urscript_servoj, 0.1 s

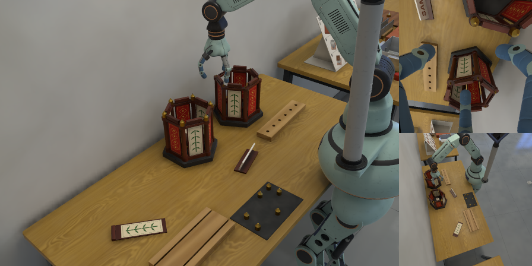R joints -14 27 92 -3 59 32, 512 123 318, -1 -3 -100, 96 -28 0, 87, tips 0 -52 147, 45 26 147, -45 26 147. Torso joints 321. Base. Camera -390 1199 1069, 55 -59 -59, -75 -66 -4
servoj([-0.2528, 0.4687, 1.5996, -0.0509, 1.0217, 0.5595])
rq_move(99)
set_thumb([0.000, -0.052, 0.147])
set_index([0.045, 0.026, 0.147])
set_middle([-0.045, 0.026, 0.147])
set_torso([0.321])
set_base([0.000, 0.000, 0.0000])

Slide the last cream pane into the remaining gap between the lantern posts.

servoj([-0.2557, 0.4687, 1.5992, -0.0527, 1.0221, 0.5631])
rq_move(98)
set_base([-0.001, 0.021, 0.0002])
